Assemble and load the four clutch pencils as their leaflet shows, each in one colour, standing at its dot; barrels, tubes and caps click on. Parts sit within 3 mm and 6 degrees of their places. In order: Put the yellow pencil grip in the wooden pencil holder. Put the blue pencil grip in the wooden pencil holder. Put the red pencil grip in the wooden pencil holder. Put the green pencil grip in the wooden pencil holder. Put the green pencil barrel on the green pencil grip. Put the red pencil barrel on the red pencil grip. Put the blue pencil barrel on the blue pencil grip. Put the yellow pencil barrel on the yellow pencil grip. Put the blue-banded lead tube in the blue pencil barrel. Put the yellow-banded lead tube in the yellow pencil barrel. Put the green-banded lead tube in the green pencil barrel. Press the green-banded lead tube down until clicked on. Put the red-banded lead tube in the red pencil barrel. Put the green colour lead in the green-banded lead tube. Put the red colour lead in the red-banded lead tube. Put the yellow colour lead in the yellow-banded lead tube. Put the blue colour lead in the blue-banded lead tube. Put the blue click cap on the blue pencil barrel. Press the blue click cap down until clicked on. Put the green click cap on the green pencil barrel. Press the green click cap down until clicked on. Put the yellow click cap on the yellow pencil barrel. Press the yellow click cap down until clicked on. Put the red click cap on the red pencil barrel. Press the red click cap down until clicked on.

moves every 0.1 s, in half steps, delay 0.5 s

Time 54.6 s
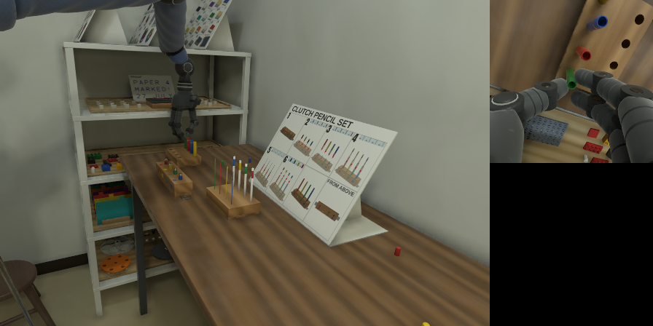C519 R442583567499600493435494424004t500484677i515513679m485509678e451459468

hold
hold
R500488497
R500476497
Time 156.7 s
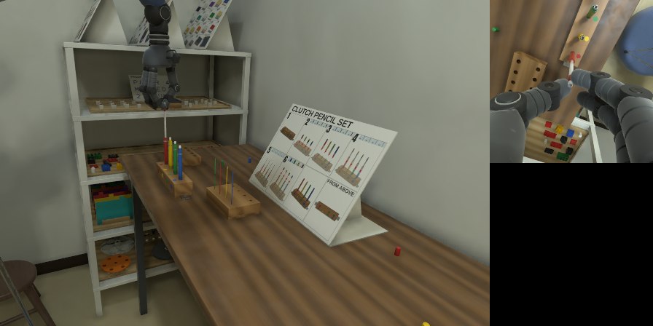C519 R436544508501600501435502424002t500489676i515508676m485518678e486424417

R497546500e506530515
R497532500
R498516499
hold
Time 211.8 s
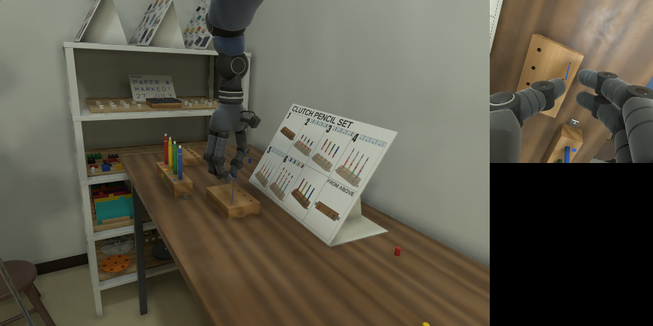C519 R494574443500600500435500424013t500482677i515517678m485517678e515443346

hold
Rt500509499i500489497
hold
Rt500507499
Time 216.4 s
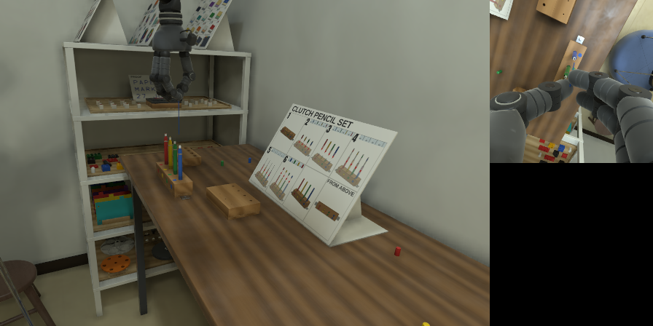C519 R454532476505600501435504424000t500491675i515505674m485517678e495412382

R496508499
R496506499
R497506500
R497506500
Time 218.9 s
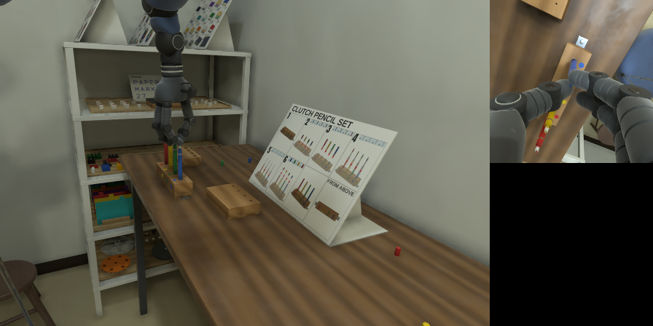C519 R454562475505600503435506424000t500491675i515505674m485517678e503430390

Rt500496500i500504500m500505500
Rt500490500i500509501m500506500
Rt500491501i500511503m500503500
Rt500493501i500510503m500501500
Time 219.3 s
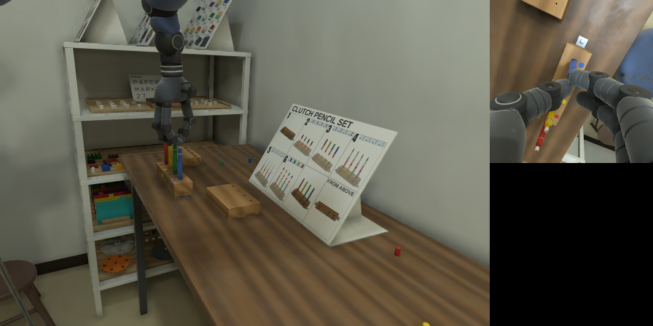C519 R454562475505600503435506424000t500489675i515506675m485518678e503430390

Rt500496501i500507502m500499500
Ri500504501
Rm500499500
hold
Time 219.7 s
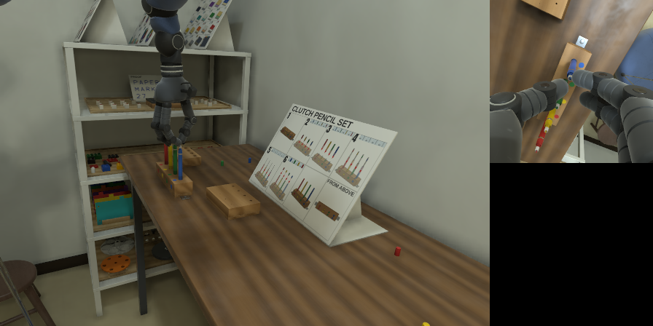C519 R454562475505600503435506424015t500481675i515514675m485523678e503430390

R497496500i500501501
hold
R497484500
R497468500
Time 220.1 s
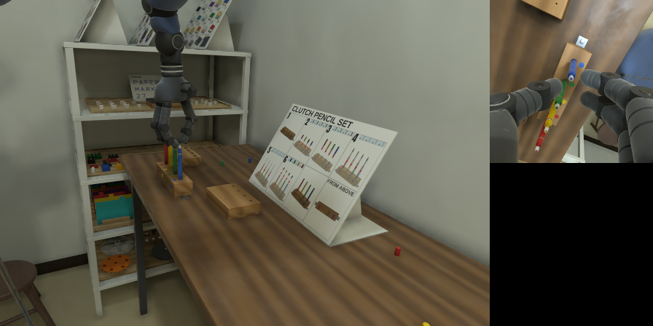C519 R454562475505600503435506424022t500477676i515521678m485522678e503430390

R502460507
R510464519
R522478536499500502500
R532496553e495506525
R543512567e494512539
R551520582500500500500
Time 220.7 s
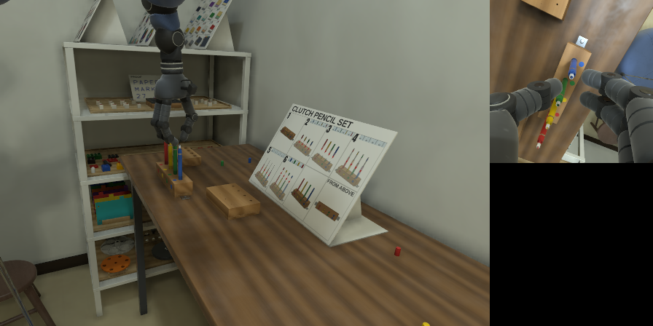C519 R455557475505600503435506424022t500477676i515522678m485522678e503428388

R556528586
R556534589500500500500
R558538590e489540566
R556540589500500500500e485540568
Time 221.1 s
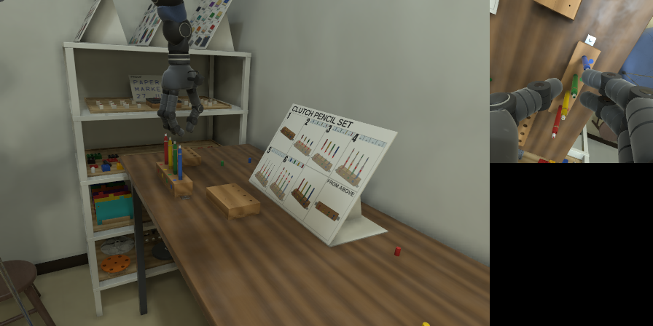C519 R460556484504600503435504424022t500477676i515522678m485522678e501428393

R556540589e483542570
R559542588e482548571
R559540588501500498500e478550573
R557542587e473554576
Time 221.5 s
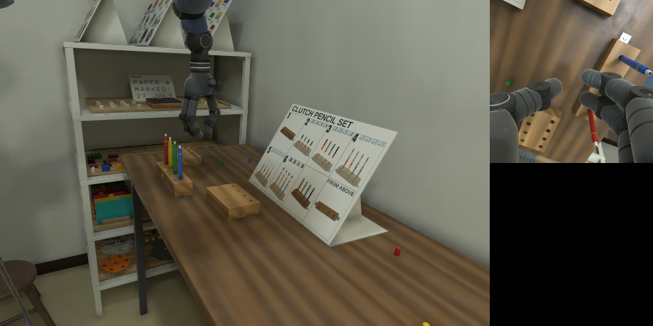C519 R472562502502600501435502424022t500477676i515522678m485522678e499435406

R556540589501500498500e467558580
R556540589e460558582
R554538585501500498500
R550534581
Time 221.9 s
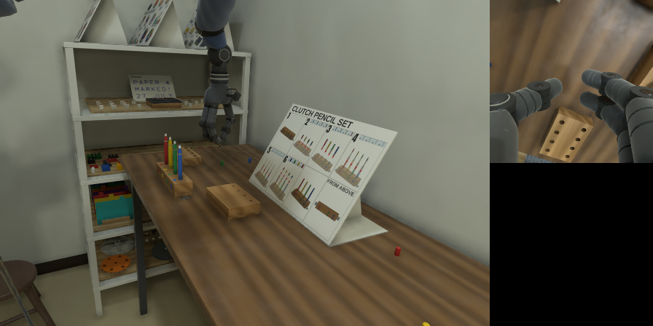C519 R484571521501600500435501424022t500477676i515522678m485522678e495444421

R543532570
R536526556
R527522543501500498500e465568551
R518524531e471566541
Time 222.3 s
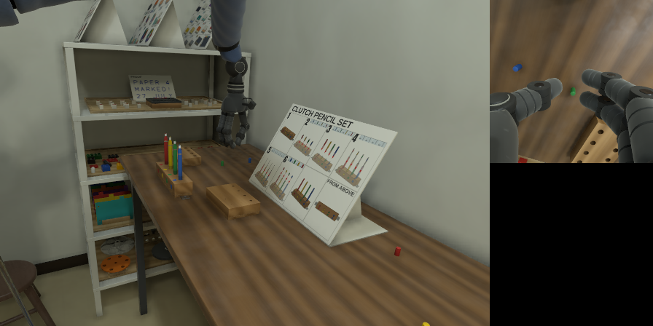C519 R497580539500600500435500424022t500477676i515522678m485522678e486455438

R510524519e476552532
R504514508e489534517
R497504503e495520509
Re494512508
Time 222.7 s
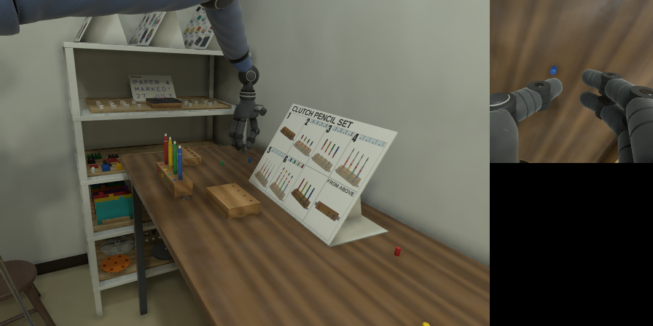C519 R506587553500600499435499424022t500477676i515522678m485522678e477467451

hold
R496498499
hold
R498504499
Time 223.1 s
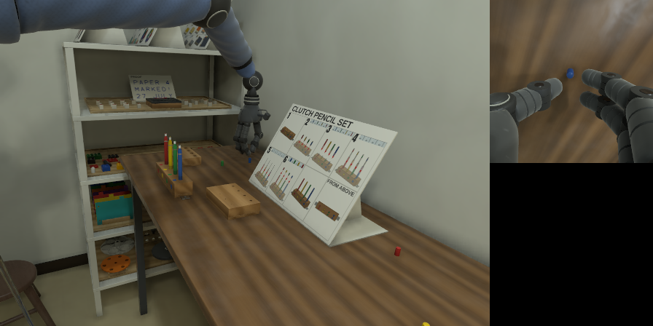C519 R508591556499600500435499424022t500477676i515522678m485522678e476473454

R497516500
R497524500
R499526502
R499522502
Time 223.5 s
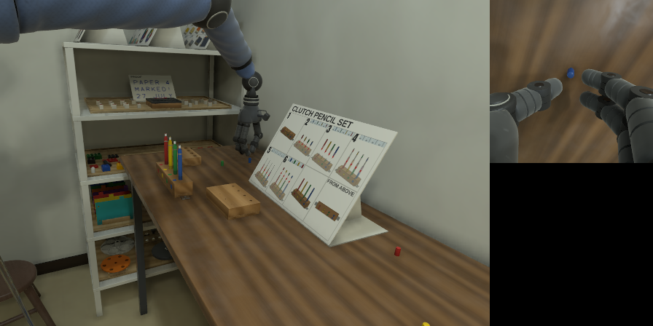C519 R508591557500600500435500424022t500477676i515522678m485522678e475472454

R497516500
R497506500
Re498522506
hold
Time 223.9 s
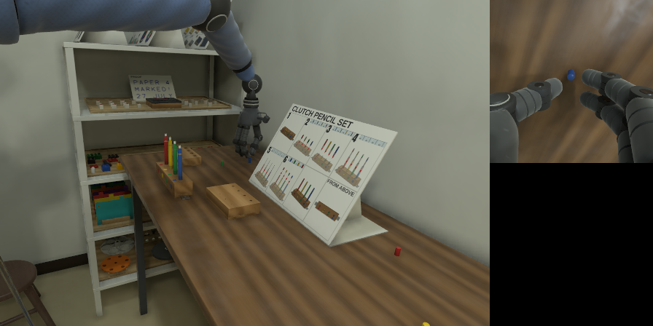C519 R508595557500600500435500424022t500477676i515522678m485522678e475476455

hold
hold
Rt500511500i500491500
hold
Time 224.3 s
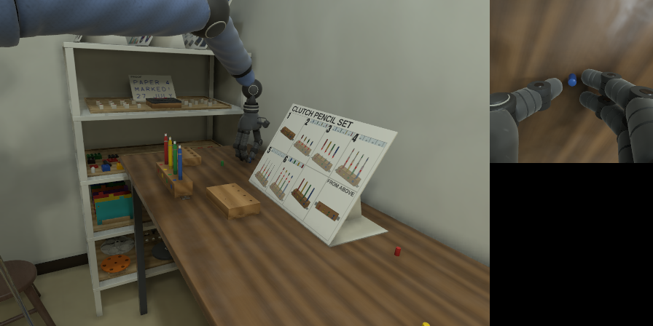C519 R508599557500600500435500424022t500477676i515522678m485522678e475478455

R497498497
hold
Rt500502500i500497499
Rt500503500i500496499
Ri500495498
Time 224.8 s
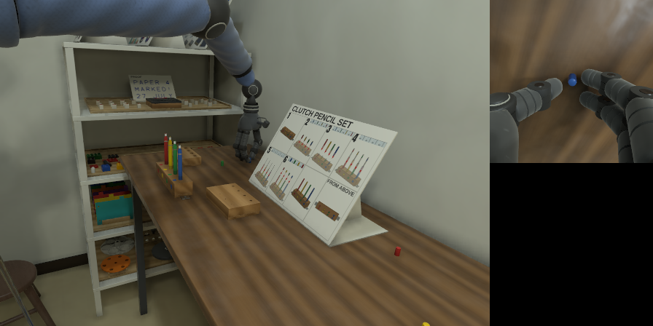C519 R508599557500600500435500424016t500482677i515518679m485522678e475478455

Rt500504500i500494498
Rt500504499i500493497
hold
hold
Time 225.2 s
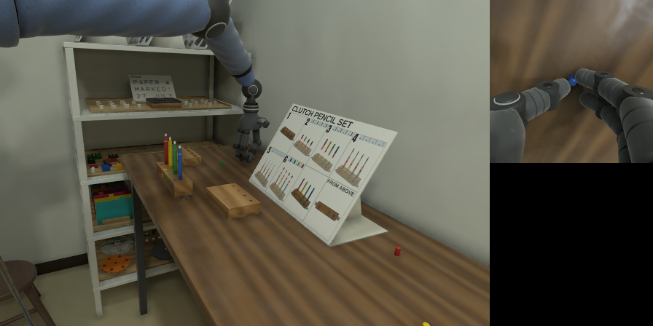C519 R508599557500600500435500424008t500487677i515514679m485522678e475478455

hold
hold
hold
R497500497
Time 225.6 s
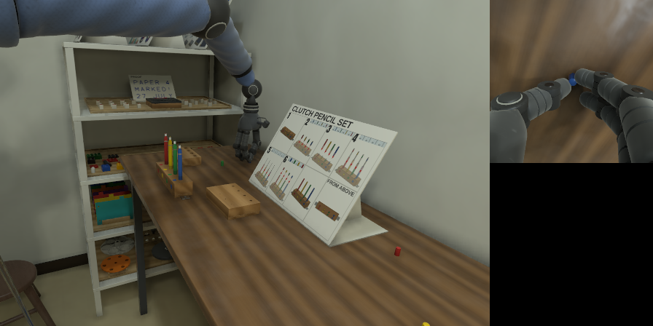C519 R508598557500600500435500424007t500488678i515513678m485522678e475478455

hold
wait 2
R497486500
R495472496
R489460485
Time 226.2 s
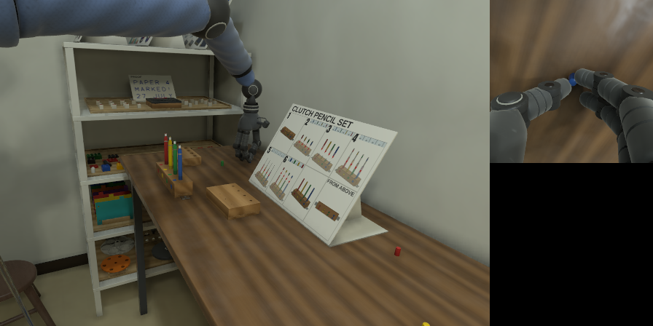C519 R508599557500600500435500424007t500488677i515513678m485522678e475478455

R479456472
R466456453
R456458437497500500500
R448458422
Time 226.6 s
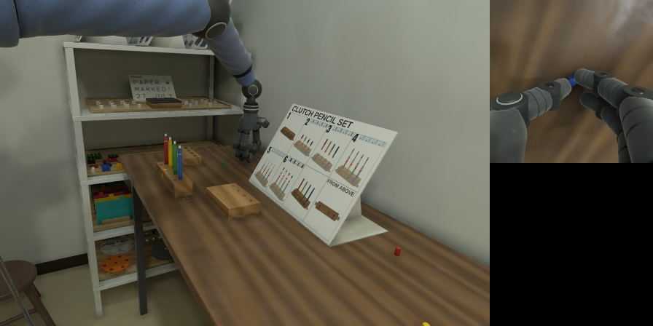C519 R508597557500600500435500424007t500488677i515513678m485522678e475476454

R442454417497500503500
R440450413
R438450412
R437452413495500503500
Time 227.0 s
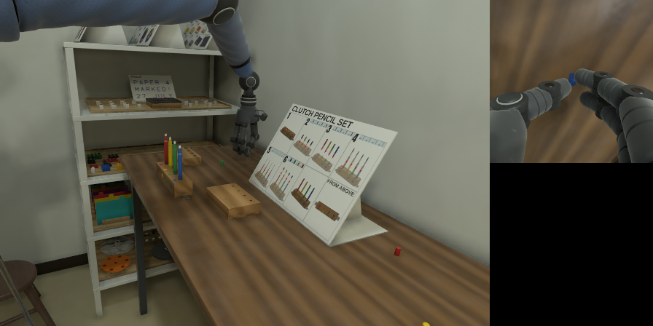C519 R504589550501600500435501424007t500488677i515513678m485522678e484466444

R437452413
R439452415e522462443
R438452412496500502500
R437450413495500503500
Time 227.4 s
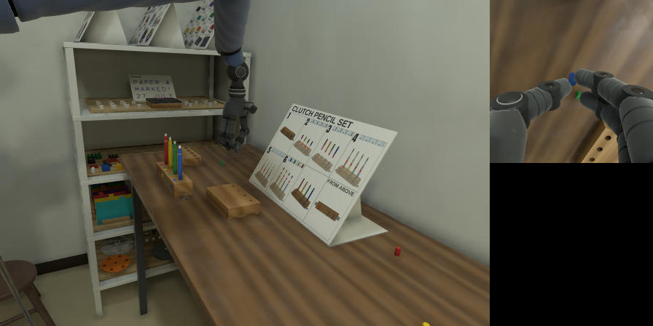C519 R492579532501600500435500424007t500488677i515513678m485522678e495455426

R437452413e507450445
R440452413e495432446
R437454413496500502500e497444448
R440460416495500503500e505468450
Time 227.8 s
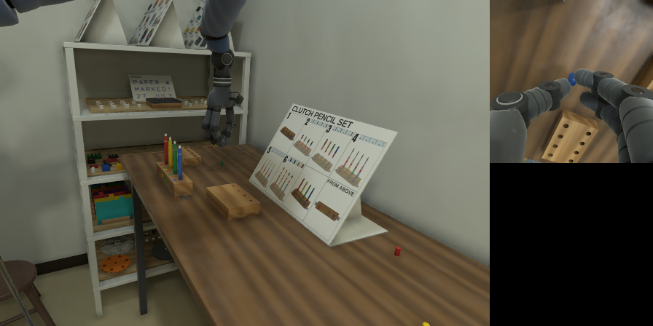C519 R480570514501600499435499424007t500488677i515513678m485522678e501446412

R446468424e509480455
R456478437
R461484449
R470496462496500502500
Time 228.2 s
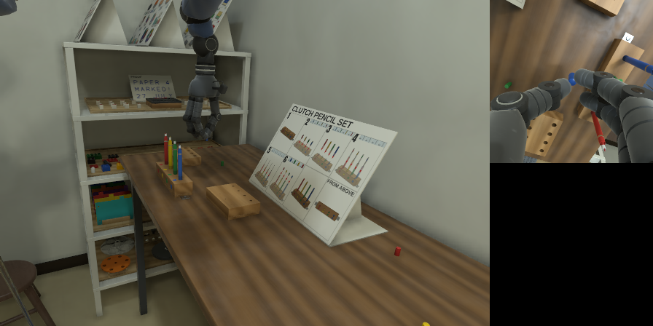C519 R466559493500600497435498424006t500488677i515513678m485522678e501434400

R476504472
R487508484
R494506495
hold
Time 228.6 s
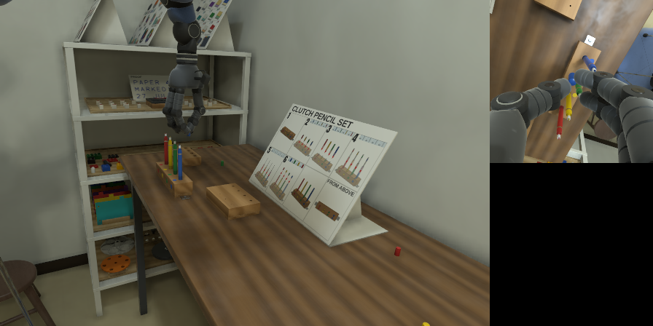C519 R458554480500600496435497424006t500488677i515513678m485522678e503430391

hold
hold
hold
R497498500
